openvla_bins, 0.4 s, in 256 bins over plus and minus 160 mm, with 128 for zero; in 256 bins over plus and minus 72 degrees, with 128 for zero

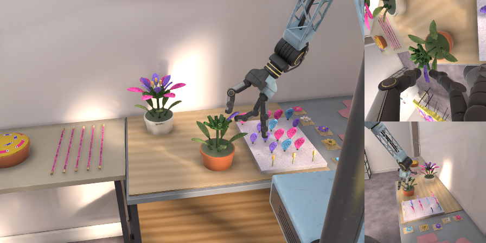R 185 -32 1268, -62 73 30, 77 63 5, 18, tips 0 -22 176, 30 125 157, 0 19 179, -30 124 157. Camera 864, -3 -86 -51

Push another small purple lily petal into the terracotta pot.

142 117 123 128 128 128 29 128 128 128 128 128 128 128 128 128 128 128 128
